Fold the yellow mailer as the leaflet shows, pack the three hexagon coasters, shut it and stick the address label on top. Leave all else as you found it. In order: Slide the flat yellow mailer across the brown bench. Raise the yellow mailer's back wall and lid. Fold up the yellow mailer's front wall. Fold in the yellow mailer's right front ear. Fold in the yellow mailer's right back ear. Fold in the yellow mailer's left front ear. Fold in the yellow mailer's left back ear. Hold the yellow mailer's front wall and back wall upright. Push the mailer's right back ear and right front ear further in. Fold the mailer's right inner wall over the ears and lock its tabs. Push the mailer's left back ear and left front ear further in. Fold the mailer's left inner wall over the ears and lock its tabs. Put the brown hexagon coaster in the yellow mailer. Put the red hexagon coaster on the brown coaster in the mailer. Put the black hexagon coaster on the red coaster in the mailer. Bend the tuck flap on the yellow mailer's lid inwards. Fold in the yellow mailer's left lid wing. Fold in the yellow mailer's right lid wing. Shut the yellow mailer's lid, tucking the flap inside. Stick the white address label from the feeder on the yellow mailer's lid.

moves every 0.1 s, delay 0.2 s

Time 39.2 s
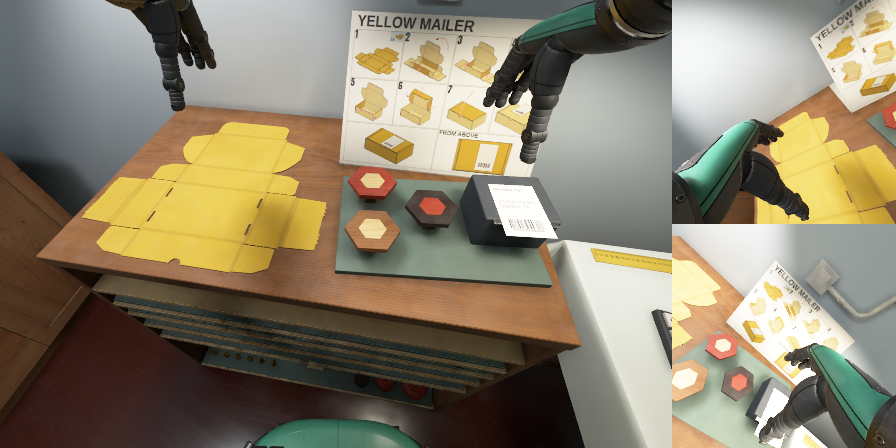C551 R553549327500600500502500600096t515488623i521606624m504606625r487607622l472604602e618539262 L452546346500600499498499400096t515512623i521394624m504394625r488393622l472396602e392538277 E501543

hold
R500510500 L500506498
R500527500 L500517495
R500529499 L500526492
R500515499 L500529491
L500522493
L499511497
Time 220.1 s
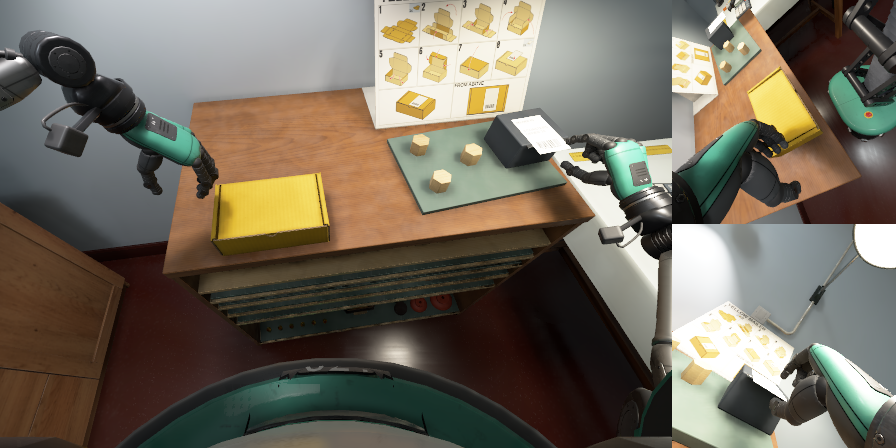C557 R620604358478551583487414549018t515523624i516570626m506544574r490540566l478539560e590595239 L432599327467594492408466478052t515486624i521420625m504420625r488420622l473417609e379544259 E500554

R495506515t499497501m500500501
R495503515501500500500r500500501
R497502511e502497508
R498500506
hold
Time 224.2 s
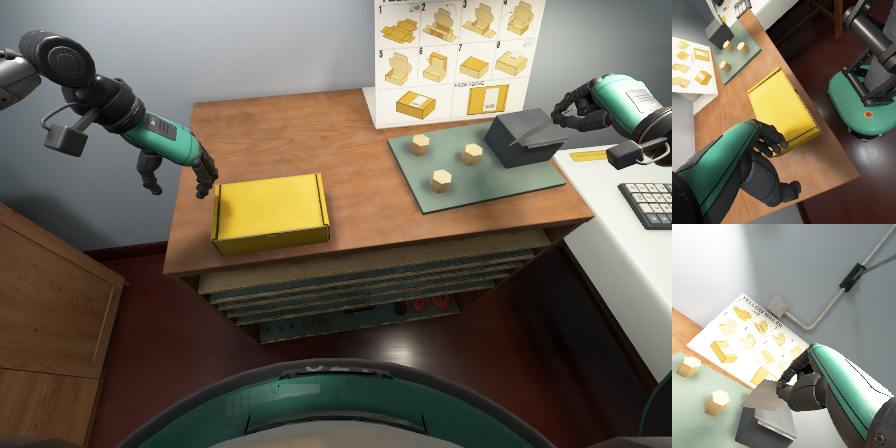C557 R597582356489582557486442581000t514545623i517554625m506545563r490542556l478542551e619567227 L432599327467594492408466478052t515486624i521420625m504420625r488420622l473417609e379544259 E500554

R447495481490503498500
R445497484t507517493r500501500
R443499489
R442500495
R442500499
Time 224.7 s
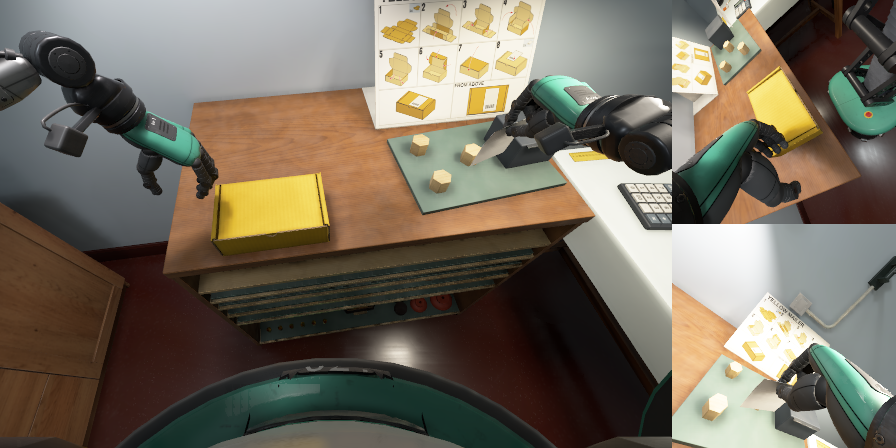C557 R571580346495590542489457590000t514545623i517554625m506545563r490543556l478542551e615574232 L432599327467594492408466478052t515486624i521420625m504420625r488420622l473417609e379544259 E500554

R442499502
R441499502
R441499501
R442499497e463516530
R443500493501500500500e463514524
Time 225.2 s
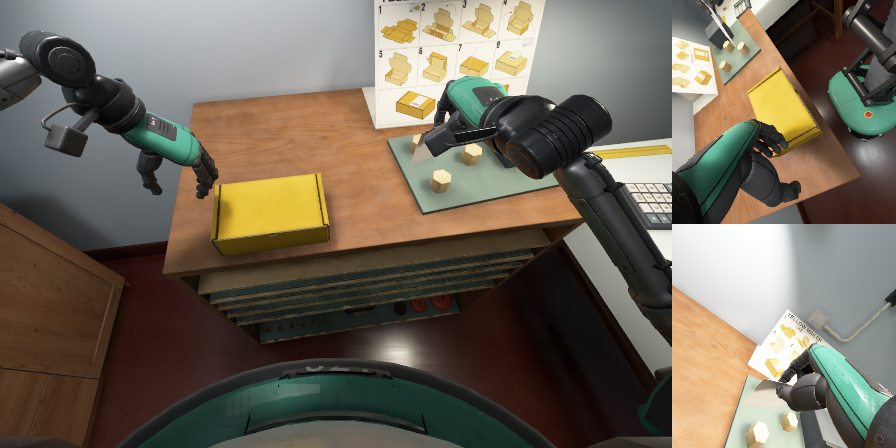C557 R541580346495591542489458590000t514545623i517554625m506545563r490543556l478542551e601585247 L432599327467594492408466478052t515486624i521420625m504420625r488420622l473417609e379544259 E500554

R443500489504499501500e463514516
R443502486508499501500t508517493i503482492e464515506
R444504484511500502500e467514498
R444505483515500502500e470513493
R446505483518499502500e473512489
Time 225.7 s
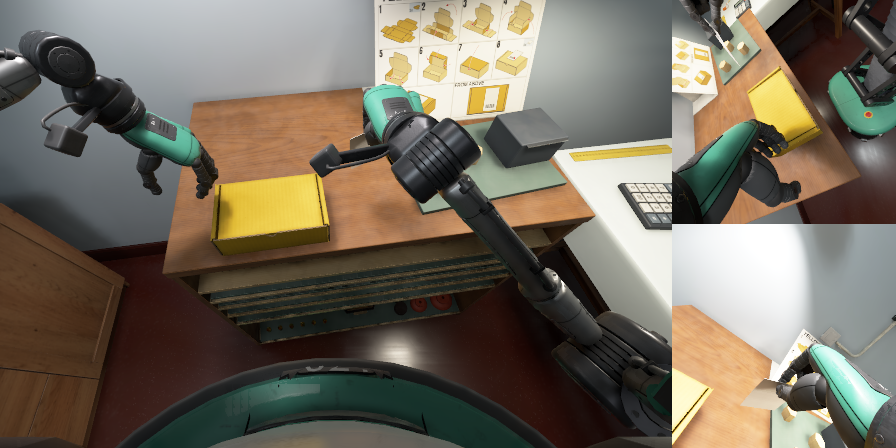C557 R512581341494587549489451586000t514545623i517554625m506545563r490543556l478542551e582593258 L432599327467594492408466478052t515486624i521420625m504420625r488420622l473417609e379544259 E500554

R449507483519499503500e475511488
R453508485520500503500e478508489
R458510488520500503500e482505495
R465511490520499502500e488501502
R473512493518499502500e491500504
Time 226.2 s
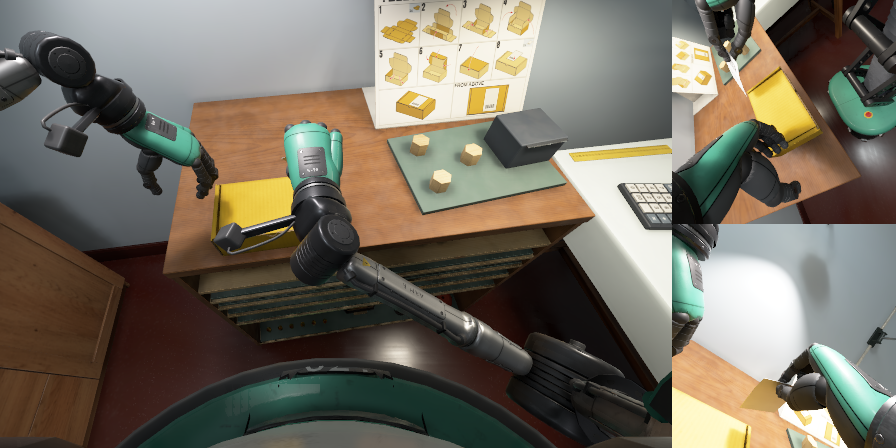C557 R485583334491567574492426567000t514545623i517554625m506545563r490543556l478542551e568599253 L432599327467594492408466478052t515486624i521420625m504420625r488420622l473417609e379545259 E500554

R480510495515499502500e492500503
R486509496512499502500e494500503
R492507497509500501500
R497503499
Rt509517492i503481491
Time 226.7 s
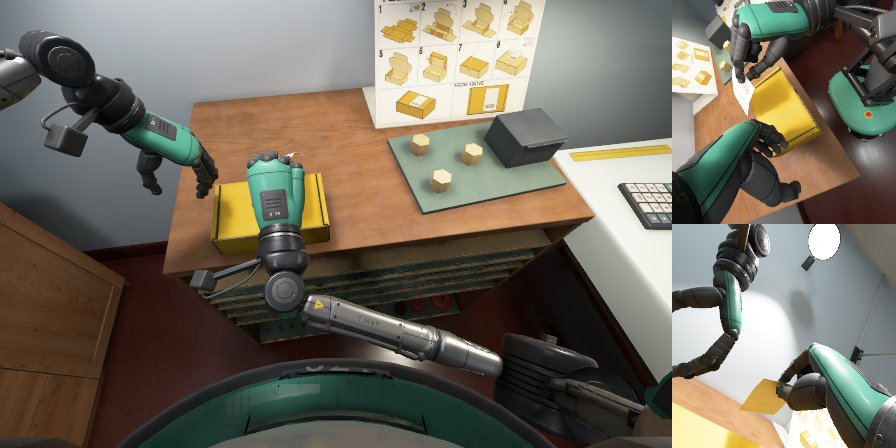C557 R473588332489544589494410544000t514545623i517554625m506545563r490543556l478542551e562599254 L432599327467594492408466478052t515486624i521420625m504420625r488420622l473417609e379544259 E500554

hold
hold
hold
R501504500499502508500
R501507499497503515500
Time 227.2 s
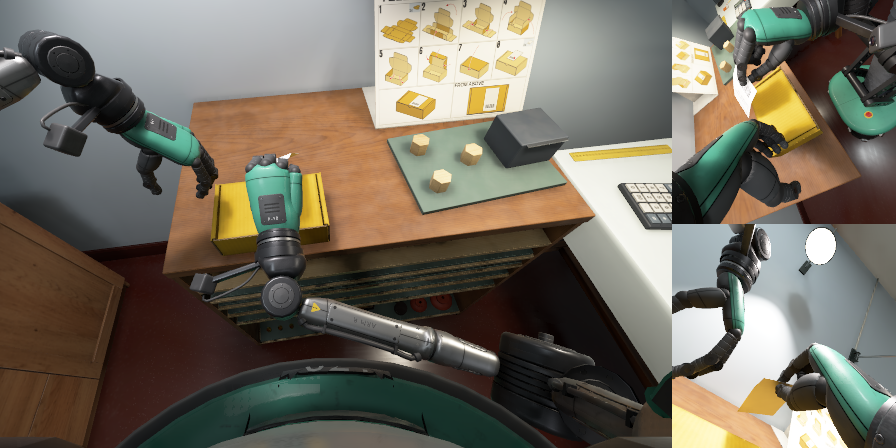C557 R473588332489542590495409542000t516545623i518554625m506545563r490543556l478542551e562599255 L432599327467594492408466478052t515486624i521420625m504420625r488420622l473417609e379544259 E500554

R501510498496504519500
R502510498497505518500
R502512496498503511500
R501513494499501504500
R501509496
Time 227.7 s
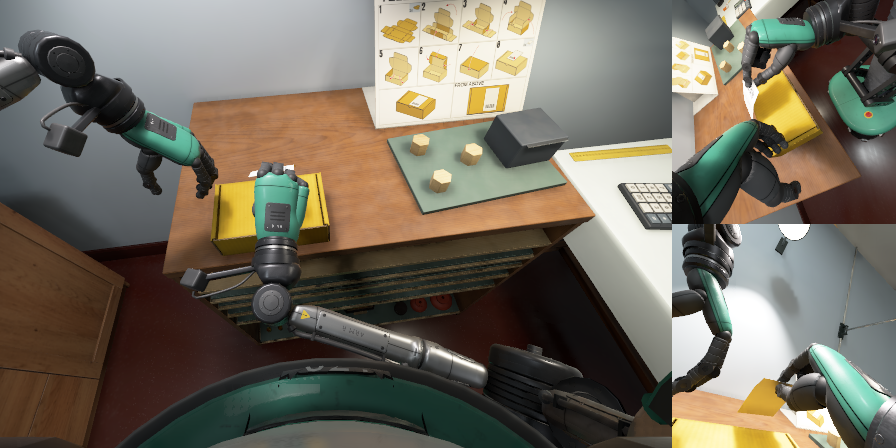C557 R473592331483542589521413545000t516545623i518554625m506545563r490543556l478542551e558601251 L432599327467594492408466478052t515486624i521420625m504420625r488420622l473417609e379544259 E500554

Rt508516493i502480490
R500500500
hold
R500500499t509517493i503482492
R499502498
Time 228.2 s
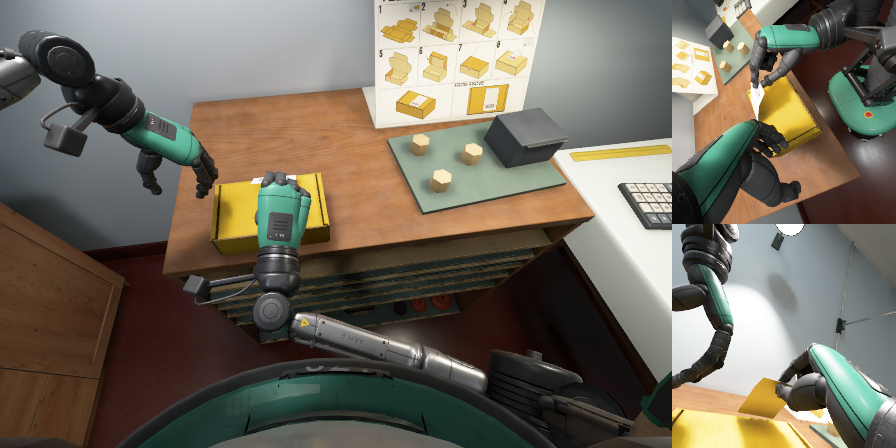C557 R474596330483543589522414546000t515544623i517553625m506545563r490543556l478542551e558601250 L432599327467594492408466478052t515486624i521420625m504420625r488420622l473417609e379544259 E500554

R499506497 L502500501
R500510494501500500500 L512501505500502500500
R501512491502500500500 L524503510500504500500e512506521
R502511493 L535506514500504501500
R502509495 L542508516500504501500
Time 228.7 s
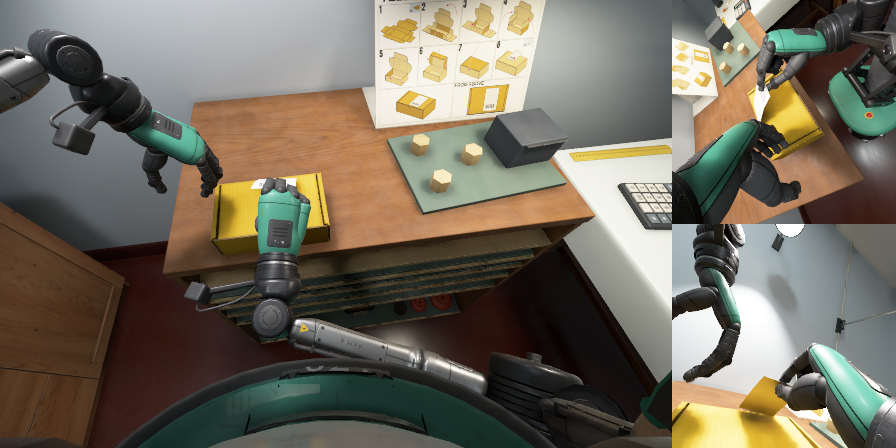C557 R474598328483542589522413545000t515544623i516554625m506545563r490543556l478542551e558601249 L435599329467594492408466480052t515486624i521420625m504420625r488420622l473417609e380545261 E500554

R502509495501500501500 L545510514
R501512493 L543512512
R501513493502500500500 L539514509501500499500
R501513493503500500500 L534514506
R501511494 L522513503
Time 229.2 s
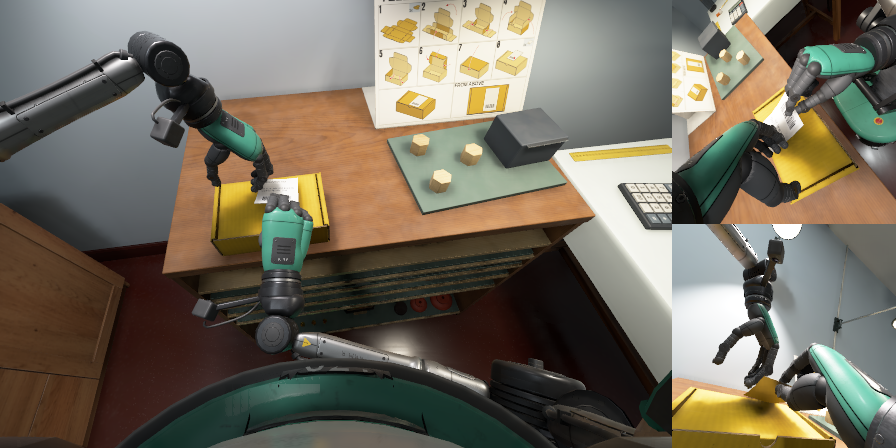C557 R474605324483539590523412542000t515544623i516554625m506545563r490543556l478542551e559602247 L458605336466594493408465484052t515486624i521420625m504420625r488420622l473417609e394553278 E500554

R500508496502500501500 L510512502
L502510500
L500508500
R500499500 L499507499
L499507499
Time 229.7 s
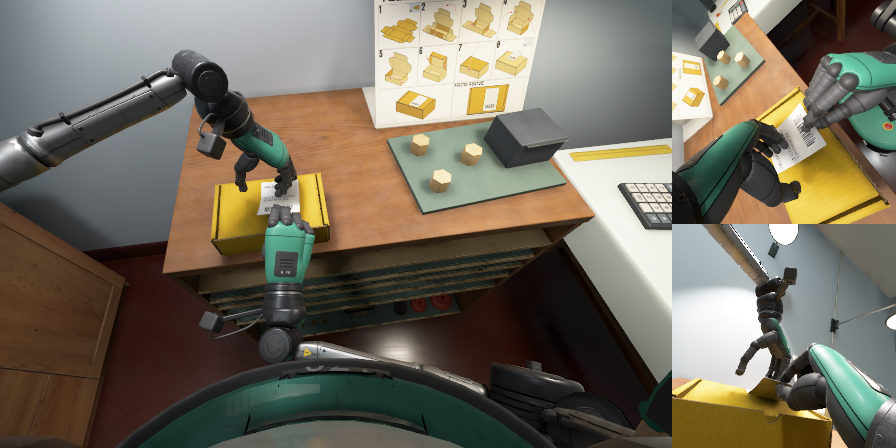C557 R474608323482536592523411540000t515544623i517554625m506545563r490543556l478542551e559602247 L465610337467594494407466484051t515486624i521421625m504420625r488420622l473417609e398556281 E500554

L498507499i500496501
Li500495501
Li500493501
Li500492501
Rt507513495i502486494 Li500491501
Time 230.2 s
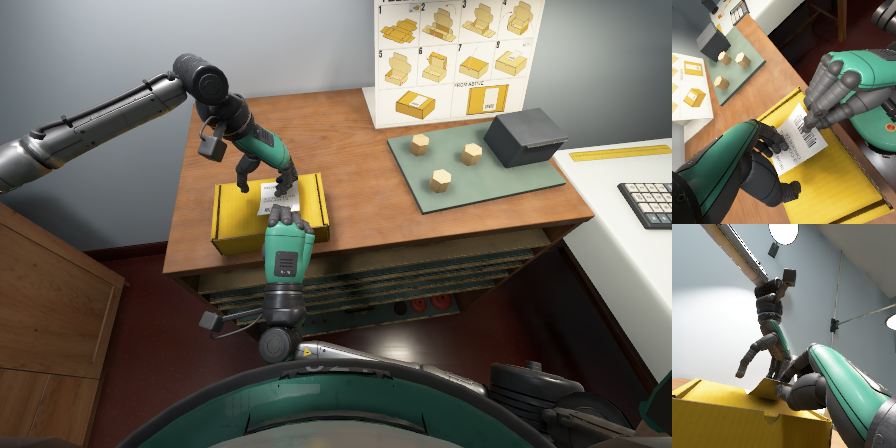C557 R474608323482536591523411540000t515544623i517553625m506545563r490543556l478542551e558602247 L465611337468595495407467484049t515486624i521424625m504420625r488420622l473417609e398556280 E500554

R500499500t503504498i501495498 Li501490501
R500498500t500499500i500501500 L498507499i501490501
R500497500t500499500 Li501489501
R500496500t501499500i500502500 Li501488501m500499501
R500495500t501499500i500503500 Li501487501
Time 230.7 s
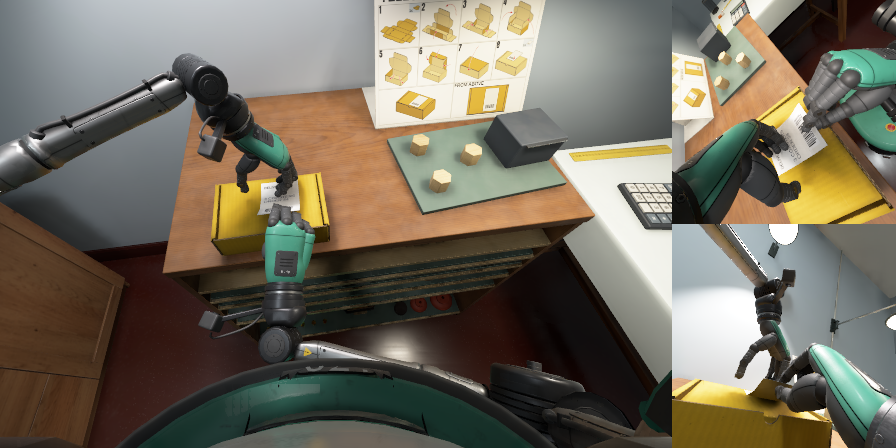C557 R474608323482536591523411540000t515542624i517554625m506545563r490543556l478542551e559602247 L465611338468595495407467484049t515486624i521424625m504420625r488420622l473417609e398556280 E500554

R500495500t501494499i499507500m500500502r500499501l500499501 Li501486501
R500497498t502490499i499509500m500500504r500500503
R500498496t502490499m500499504r500499504l501498505 Li501485501m499498501
R500499493t503493499m500499507r500498507l501499504 Li501484501
R500499490i499501501m500500504l501498504 L498507498i501483501
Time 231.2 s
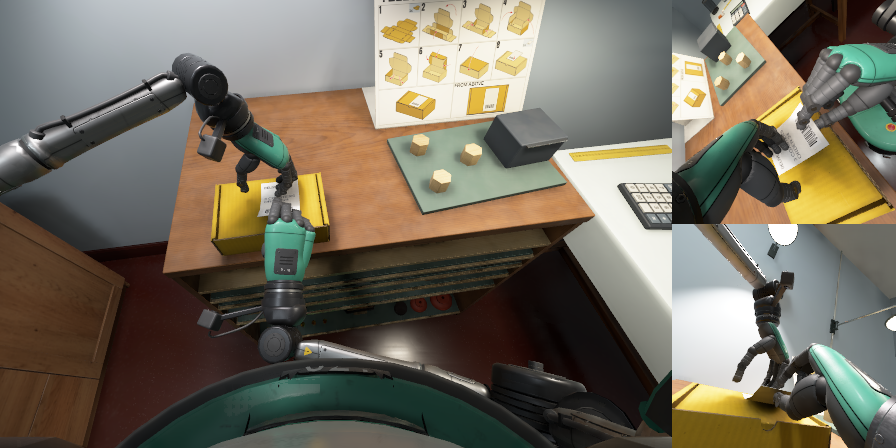C557 R475606323483536592523411540011t513528624i516563625m506544566r490542559l478540553e559602247 L465611338468595495407468484049t515486624i521424625m504420625r488420622l473417609e398556280 E500554

R501499489t503500500m500501504r500499504l501499503
R501498489t502502500m500500502r500500502 Lm500499500
R501498488t502504500m500500502r500500502l500500502 Li499489499m501501499
R500498488t502506499m500500502 Li499490499
R499499491t502506499l500500501 Li498491499
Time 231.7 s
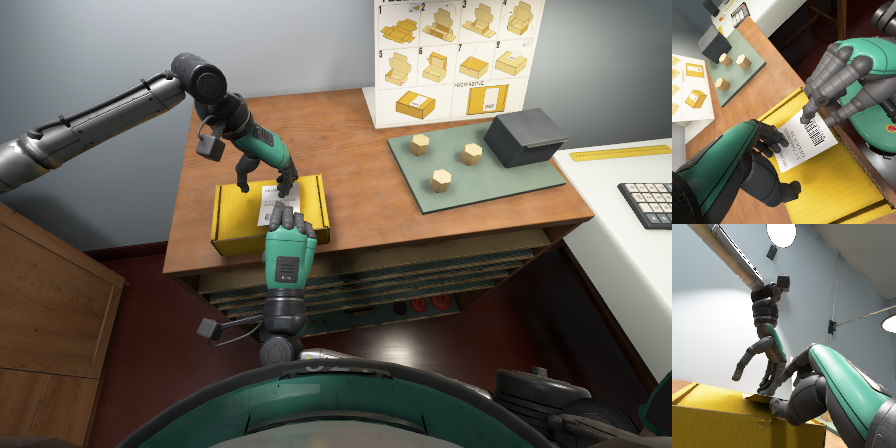C557 R476606319483536592523411539016t515523625i515564626m506544572r490540565l479539558e560602245 L465611337469595495406468484054t515486624i522417626m503419626r488420622l473417609e398556280 E500554

R499499494t501507499m500500502l500501501 Li498492499
hold
Rt501506499l500500501 Li497493500
Rt501505499 Li497494500
hold
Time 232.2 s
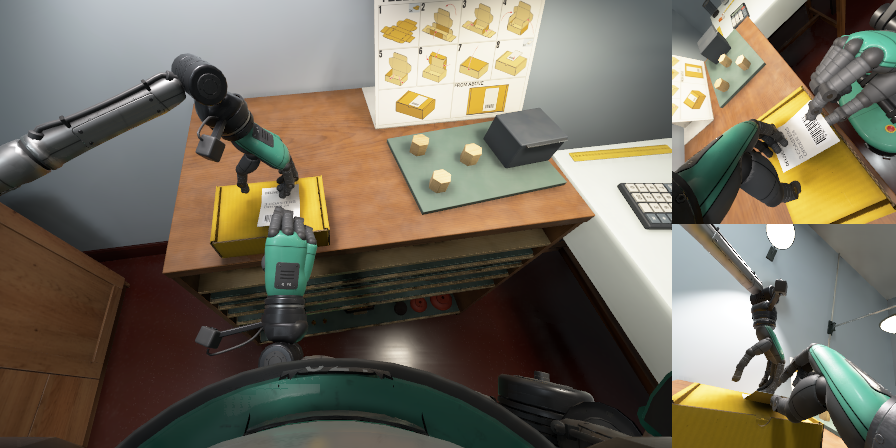C557 R476606317483536592523411539011t516528625i515564626m507544574r490540566l478539559e561602244 L465611337469595495406468485053t515486624i522416625m504420625r488420622l473417609e398556280 E500554

Rt501504499 Li497495501
Li497496501
Rt500503499 Li497496501
Li498497500
Rt499500500
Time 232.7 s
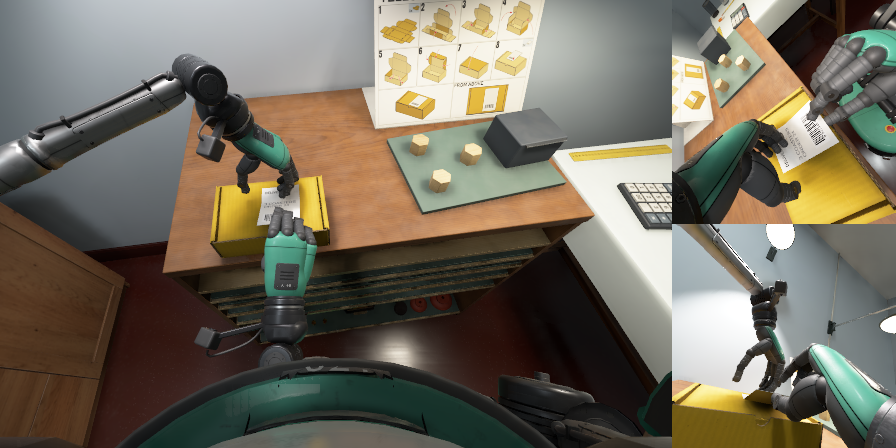C557 R475605317482536592523411539008t516531624i515564626m507544574r490540566l478539560e561602244 L465611337469595495406468485053t515486624i521417626m504420625r488420622l473417609e398556281 E500554

Rt499498501
Rt499497501 Li498498501
R499501503 L495508502
R499501504 L495508503i498499501
R499500505 L495508504
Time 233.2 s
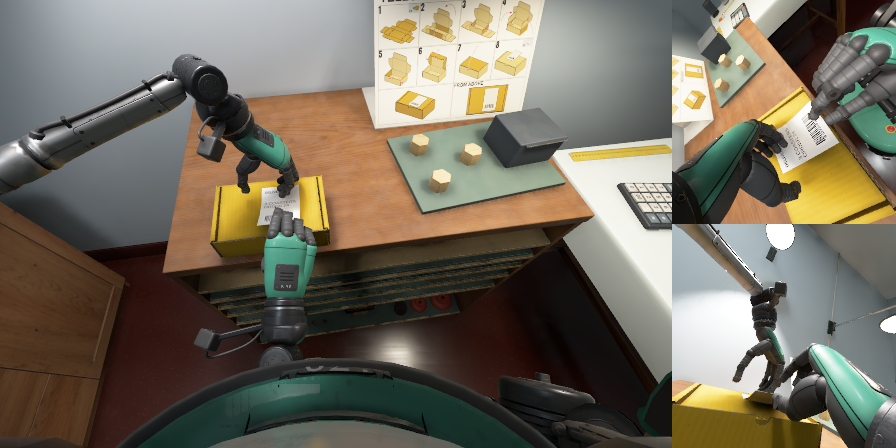C557 R475605317482536592523411540009t515530625i515564626m507544574r490540566l478539560e561603244 L465611337469595495406468485053t515486624i521418625m504420625r488420622l473417609e398556281 E500554

R499500505 L494508505i499499500
R499501505 L494508505
R499501504 L494508504
L495508503
hold
